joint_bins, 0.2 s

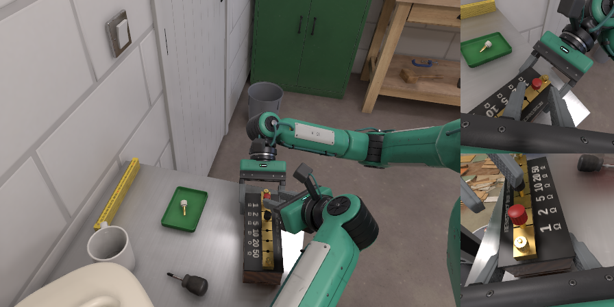R joints 21 41 -17 108 -80 91 -64, 488 -202 27, -16 80 -57, 98 19 0, 80. L joints 70 8 -86 122 -158 80 69, 457 -177 110, 61 -55 -57, -67 -74 0, 33. Torso joints 602. Camera 450 308 700, 16 -70 -69, -97 -24 2

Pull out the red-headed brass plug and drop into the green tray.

128 128 127 127 127 128 127 161 127 127 127 124 127 125 127 78 128
